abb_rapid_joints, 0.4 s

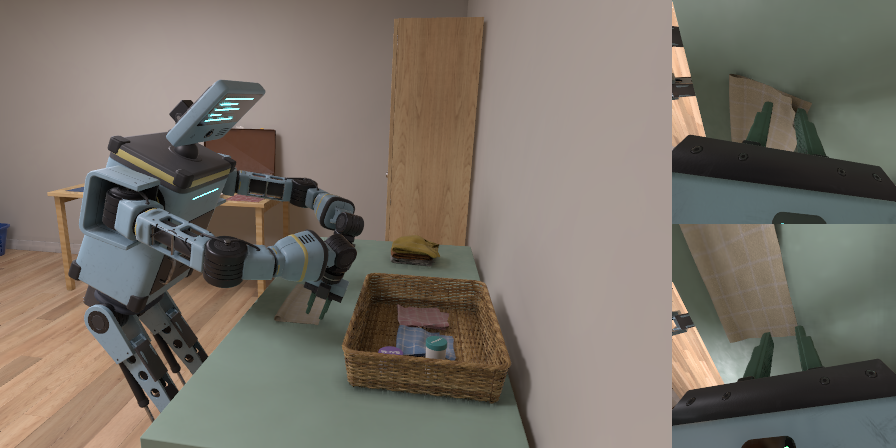R joints 98 21 -80 68 -86 96 -43, 531 -117 37, -34 13 -93, 94 2 -34, 30. L joints 105 24 -93 75 102 -90 -41, 510 121 36, -35 -9 -93, 94 -3 -35, 30. Torso joints 423. Base. Camera 821 -1345 622, -18 95 -25, 98 19 1
T_ROB_R: MoveAbsJ [98.2,21.0,-79.7,68.0,-86.3,96.5,-43.4], vmax, fine, tool0;
T_ROB_R: g_MoveTo 29.8;
T_ROB_L: MoveAbsJ [105.2,23.6,-93.1,74.5,102.4,-89.9,-40.5], vmax, fine, tool0;
T_ROB_L: g_MoveTo 30.0;
Set_torso [423.3];
Set_base [0.0,0.0,0.0];

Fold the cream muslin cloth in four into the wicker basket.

T_ROB_R: MoveAbsJ [99.2,19.9,-79.6,65.5,-86.5,96.9,-45.9], vmax, fine, tool0;
T_ROB_R: g_MoveTo 37.8;
T_ROB_L: MoveAbsJ [105.9,21.7,-92.6,69.9,101.7,-90.6,-41.4], vmax, fine, tool0;
T_ROB_L: g_MoveTo 37.0;
